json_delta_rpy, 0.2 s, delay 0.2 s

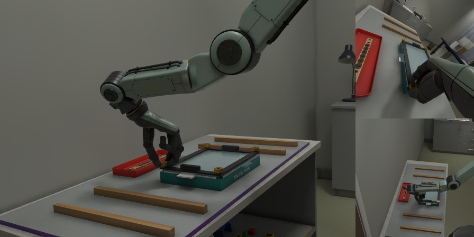R 585 -216 77, 0 -1 -100, -82 -58 0, 15, tips 20 42 148, 31 76 150, 8 75 149, -14 52 68. Base. Camera 274 880 370, 23 -96 -15, -97 -22 -6

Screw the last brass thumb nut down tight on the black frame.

{"arm": {"position": {"x": -1.3, "y": -1.2, "z": 0.5}, "rotation": {"roll": 0.4, "pitch": 0.0, "yaw": -0.7}, "grip": 0.00, "thumb": {"thumb_x": 0.1, "thumb_y": -1.3, "thumb_z": 0.1}}}
